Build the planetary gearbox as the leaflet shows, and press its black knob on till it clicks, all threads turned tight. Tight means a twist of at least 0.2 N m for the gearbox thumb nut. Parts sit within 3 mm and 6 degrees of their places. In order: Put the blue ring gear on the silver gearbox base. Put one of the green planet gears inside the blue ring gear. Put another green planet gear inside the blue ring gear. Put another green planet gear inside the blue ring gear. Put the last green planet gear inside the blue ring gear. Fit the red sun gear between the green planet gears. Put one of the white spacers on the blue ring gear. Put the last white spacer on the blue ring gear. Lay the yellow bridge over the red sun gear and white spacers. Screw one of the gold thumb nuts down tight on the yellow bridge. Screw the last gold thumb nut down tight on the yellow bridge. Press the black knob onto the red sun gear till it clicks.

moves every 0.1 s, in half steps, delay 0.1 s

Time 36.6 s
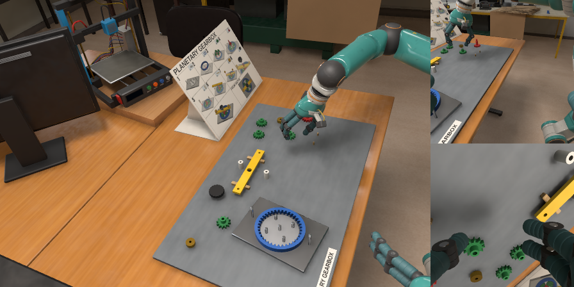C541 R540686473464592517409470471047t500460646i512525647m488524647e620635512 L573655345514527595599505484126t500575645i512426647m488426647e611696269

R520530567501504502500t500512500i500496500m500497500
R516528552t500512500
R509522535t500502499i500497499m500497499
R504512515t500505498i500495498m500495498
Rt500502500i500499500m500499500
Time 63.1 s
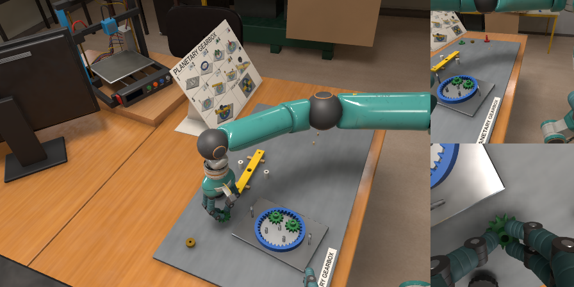C541 R481693406500600500413500451005t500488645i512510647m488510647e549642435 L539655327523527594597505475126t500575645i512426647m488426647e570695248

R575458470500488500500
R590482463499484498500
R592496463499484498500t500507497m500494497
R584516465499486498500t500508496i500492497
R567528472499490498500t500509496
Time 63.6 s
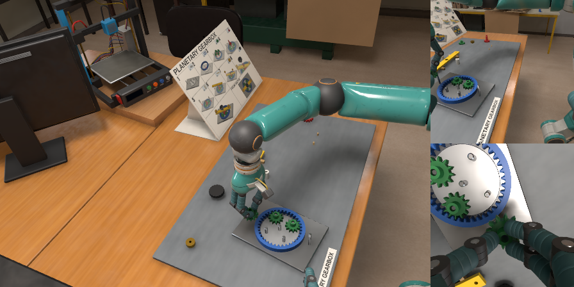C541 R501685398499600500419500441005t500488645i512510647m488510646e554640447 L539655327523527594597505475126t500575645i512426647m488426647e570695248

R539534483
R514532492t500507497i500493497m500495498
R501520498t500506498i500494498m500496499
hold
R500500500
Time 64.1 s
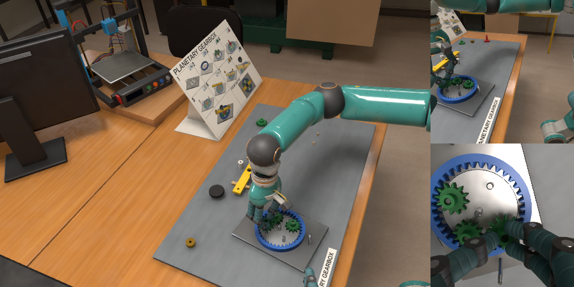C541 R508692395500600500421500439005t500488645i512510647m488510646e556646451 L539655327523527594597505475126t500575645i512426647m488426647e570695248

hold
hold
R498504501498508501500e501496502
R498510501498514499500
R500512500498512499500
R500512500
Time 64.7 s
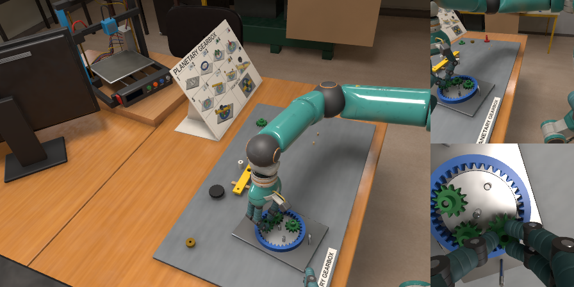C541 R508694395501600499417500444005t500488645i512510647m488510646e556646451 L539655327523527594597505475126t500575645i512426647m488426647e570695248

R500510500
R500510500
R500512500
R500512500
R500512500
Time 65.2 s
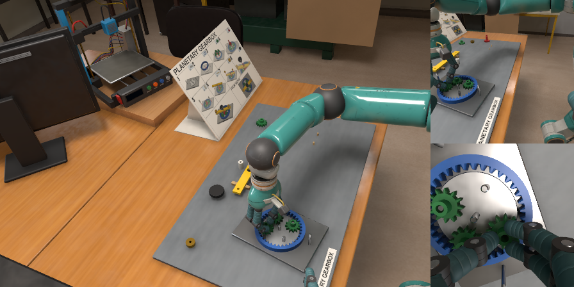C541 R508696395501600498417500445005t500488645i512510647m488510646e556647451 L539655327523527594597505475126t500575645i512426647m488426647e570695248

R500510500
R500510500
R500510500
hold
R500502500
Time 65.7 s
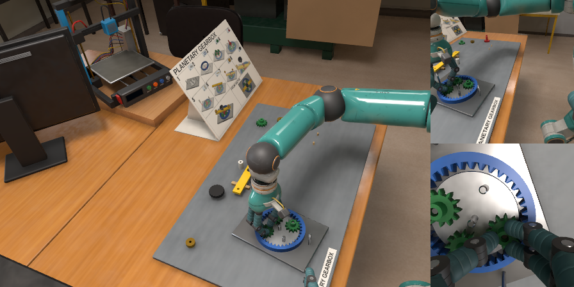C541 R508699395501600498417500445005t500488645i512510647m488510646e557649451 L539655327523527594597505475126t500575645i512426647m488426647e570695248

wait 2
Rt500503499i500497499m500498499
R500500500500498500500t500499500i500499500m500499500
Rt500498500i500502500m500502500
Rt500497500i500503500m500503500
R500498500t500497500i500504500m500505500
R500492500t500493500i500510500m500509500
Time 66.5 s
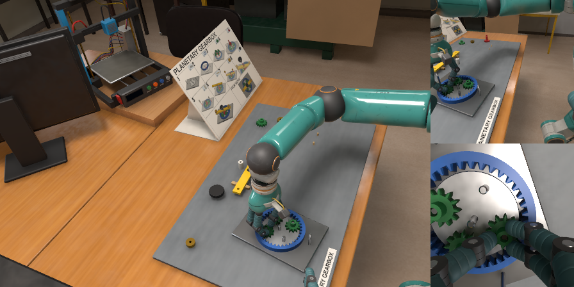C541 R508699394501600498417500444009t500486646i512512647m488512646e557649451 L539655327523527594597505475126t500575645i512426647m488426647e570695248

R500474500i500508500
R501456504i500506499m500505500
R502444524
R506444552502504501500
R508460577505514509500
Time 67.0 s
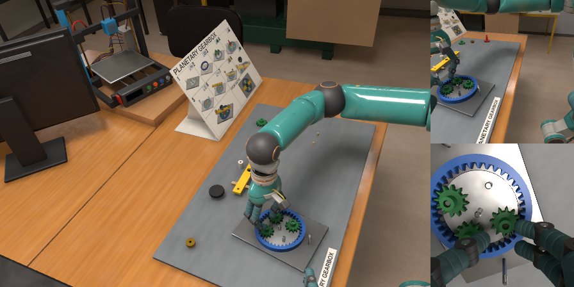C541 R509689398501600499417500444024t500479646i512520647m488520647e558643455 L539655327523527594597505475126t500575645i512426647m488426647e570695248

R512482592508522514500e547484568
R513498602508524514500e560486575
R513500610508522514500
R514500612506520515500
R516500612506520513500
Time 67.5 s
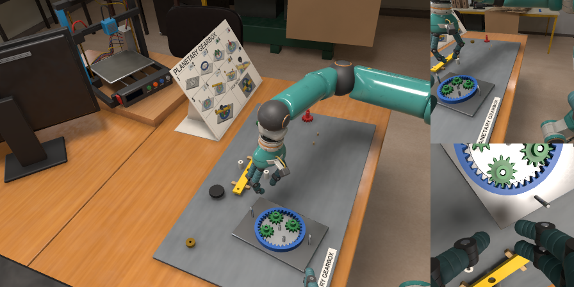C541 R512686424488599506409492460024t500479646i512520646m488520647e574640474 L539655327523527594597505475126t500575645i512426647m488426647e570695248

R513502610507520512500
R513502610508522514500
R513500610508522514500
R514500612506520515500e572476537
R514500612506520513500e570472531
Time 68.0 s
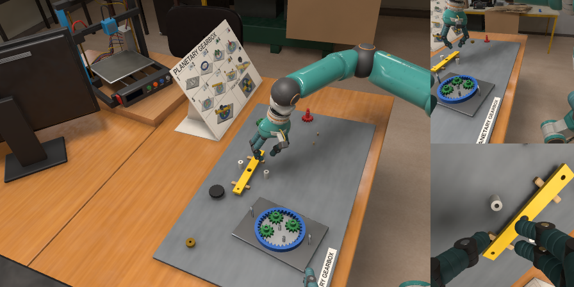C541 R515686454478596515404481478024t500479646i512520646m488520647e593635486 L539655327523527594597505475126t500575645i512426647m488426647e570696248

R515500610507520512500
R513500610508520514500
R513502610508522514500
R513506604506522515500
R511512594506520513500
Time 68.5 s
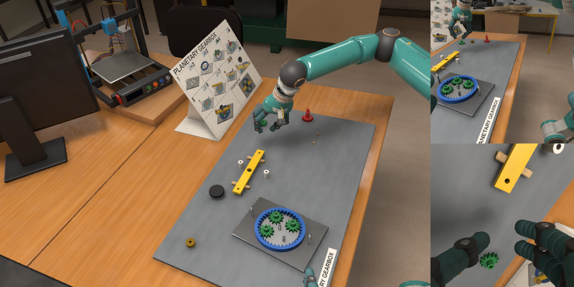C541 R519686484470592526405470495024t500479646i512520646m488520647e609630491 L539655327523527594597505475126t500575645i512426647m488426647e570695248

R509522589505512509500
R509530580
R508530562
R504522538
R502512516
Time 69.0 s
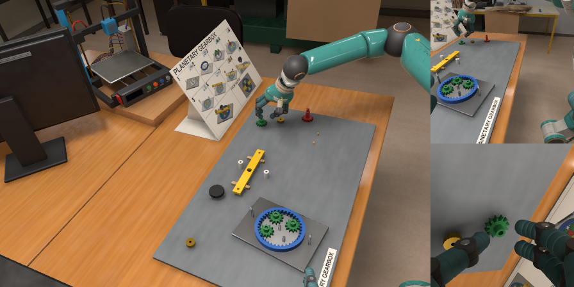C541 R521692505466589530407465501024t500479646i512520646m488520647e614629492 L539655327523527594597505475126t500575645i512426647m488426647e570695248

R501506504
hold
hold
R497502505497500495500
R494504510491500488500
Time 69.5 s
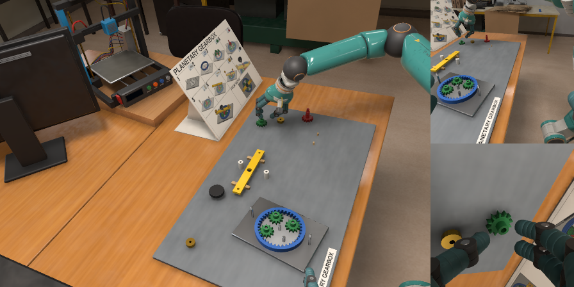C541 R521693506467589530406465501024t500479646i512520646m488520647e614630492 L539655327523527594597505475126t500575645i512426647m488426647e570695248

R490508515485500483500
R488512518480500479500e450522491
R487514520477500475500e436524484
R487516520476500473500
R490516517477500475500
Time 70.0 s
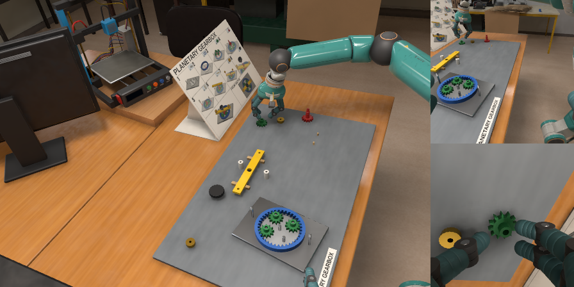C541 R519696511484598514402483505024t500479646i512520646m488520647e599637488 L539655327523527594597505475126t500575645i512426647m488426647e570695248

R492512515480500479500
R493512514485500483500
R496516509493500488500
R498520507
R499520504
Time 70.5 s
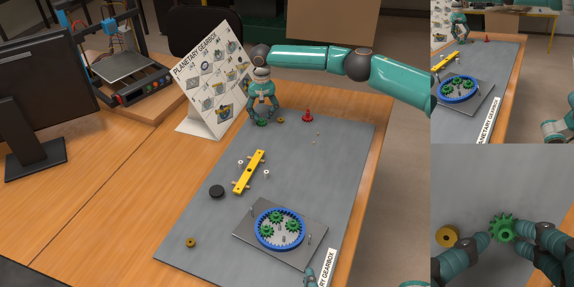C541 R517700513500600500400500506024t500479646i512520646m488520647e584641481 L539655327523527594597505475126t500575645i512426647m488426647e570695248

R501514504500502500500
R501506502
hold
hold
Rt500505500i500496500m500496500
Rt500506500m500495500
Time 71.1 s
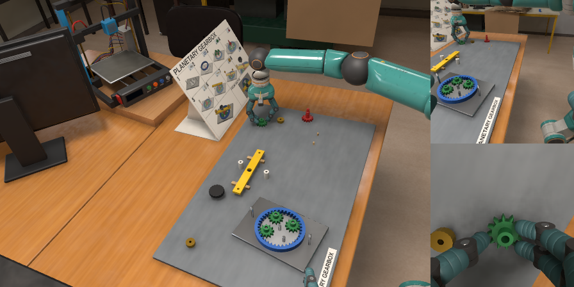C541 R517702514500600500400500507024t500479646i512520646m488520647e584642481 L539655327523527594597505475126t500575645i512426647m488426647e570695248

Ri500495500
Rt500506500i500495500m500495500
Rt500506500i500495500m500495500
Rt500506500i500495500m500495500
Rt500506500i500495500m500495500
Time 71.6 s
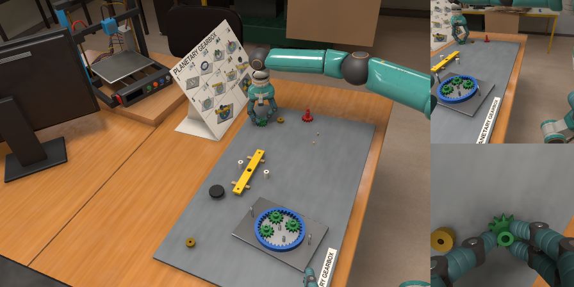C541 R517702514500600500400500507008t500488646i512514647m488513647e584642481 L539655327523527594597505475126t500575645i512426647m488426647e570695248

Rt500502499i500499500m500499500
Rt500505497i500497498m500497498
Rt500508496i500495497m500494497
R500498500t500509496i500493497m500493497
R500480500i500494498
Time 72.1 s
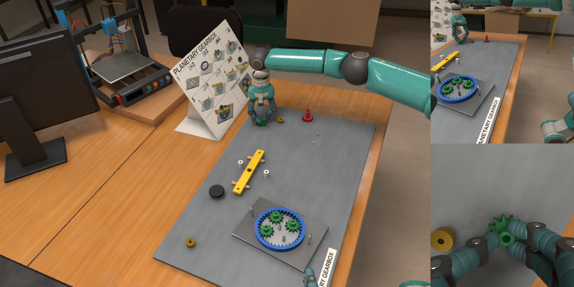C541 R517702514500600500400500507005t500490645i512513646m488512646e584642481 L539655327523527594597505475126t500575645i512426647m488426647e570695248

R499458498i500494498
R499434490
R499424473
R499436442
R501462413
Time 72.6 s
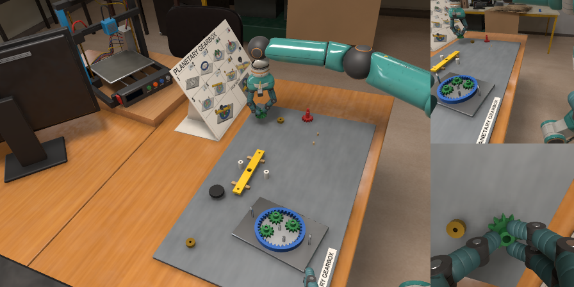C541 R517688510500600500400500507005t500490645i512512646m488511646e587636483 L539655327523527594597505475126t500575645i512426647m488426647e570695248

R504484398500502500500e533490516
R502496392e523492510
R501500390e509496504
R501502390498502499500
R500500390
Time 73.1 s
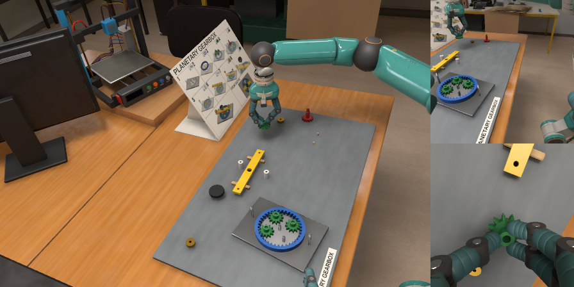C541 R518685482500600501400500508005t500490645i512512646m488511646e592634485 L539655327523527594597505475126t500575645i512426647m488426647e570695248

R501502390498502501500
R500498392
R502498392500502500500
R502500392e466504480
R500500392498502499500
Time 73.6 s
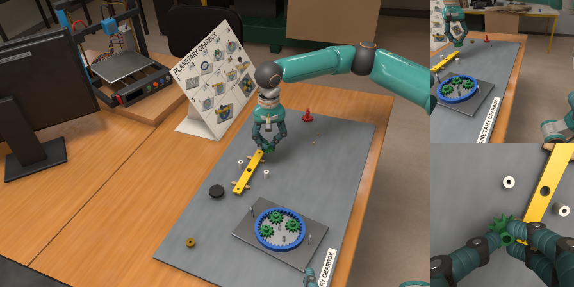C541 R518685453500600501400500510005t500490645i512512646m488511646e585636481 L539655327523527594597505475126t500575645i512426647m488426647e570695248

R500500392
R502500392500502500500
R501500390500502500500
R501500390498502501500
R502500392498502501500e447504450
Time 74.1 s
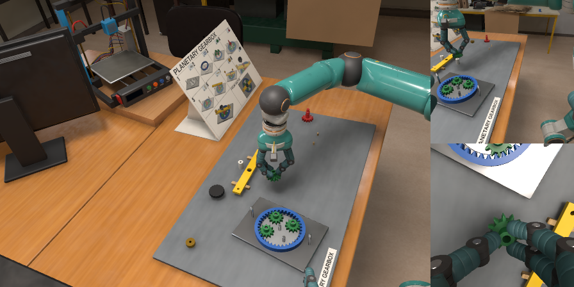C541 R518685424500600500401500512005t500490645i512512646m488511646e571640471 L539655327523527594597505475126t500575645i512426647m488426647e570695248

R502500392
R502500392499502498500
R501504394
R499514405498502501500
R502526423
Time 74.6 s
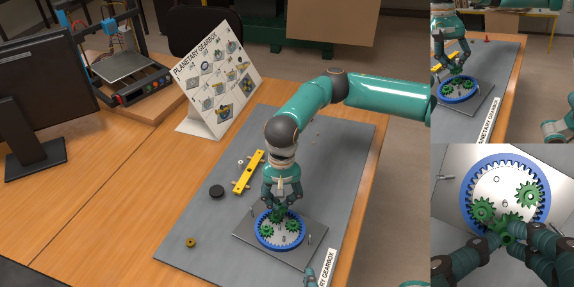C541 R518686395501600500401501513005t500490645i512512646m488511646e558642454 L539655327523527594597505475126t500575645i512426647m488426647e570695248

R502532454
R499532482
R499520496
hold
hold
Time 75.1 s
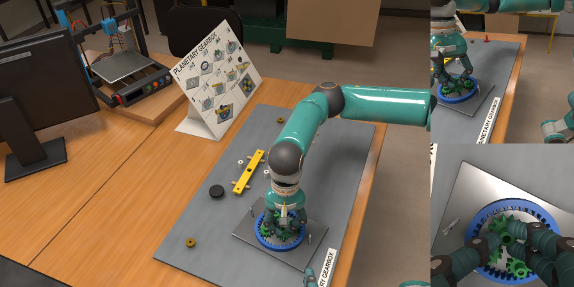C541 R519692386500600500401500514005t500490645i512512646m488511646e556645450 L539655327523527594597505475126t500575645i512426647m488426647e570695248

hold
R501502502502502501500
R502506501503506503500
R504510499503508505500
R504512499503506503500
R502512499
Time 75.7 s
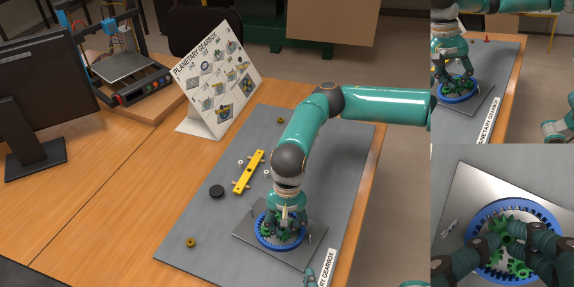C541 R519694386497600502402497518005t500490645i512512646m488511646e556646450 L539655327523527594597505475126t500575645i512426647m488426647e570695248

R500510500
R500510500
R500510500
R500512500
R500512500
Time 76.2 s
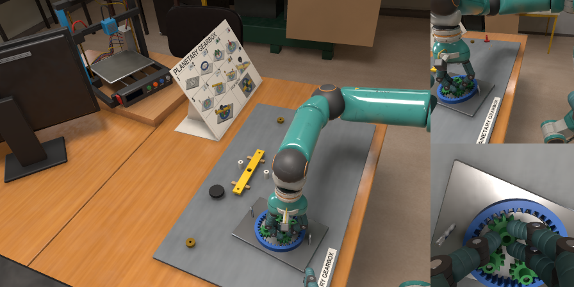C541 R519697386497600502402497518005t500490645i512512646m488511646e556647450 L539655327523527594597505475126t500575645i512426647m488426647e570695248

R500512500
R500510500
R500510500
hold
hold
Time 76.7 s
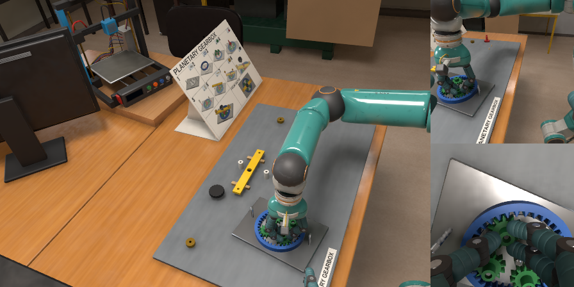C541 R519700386497600502402497518005t500490645i512512646m488511646e556649450 L539655327523527594597505475126t500575645i512426647m488426647e570695248

hold
Rt500504499i500497499m500496499
Rt500501500i500499500m500499500
Rt500498500i500502500m500502500
Rt500497500i500503500m500503500
R500498500t500496500i500504500m500504500
R500492500t500492500i500507500m500507500e498486501
R500474500i500505500m500505500
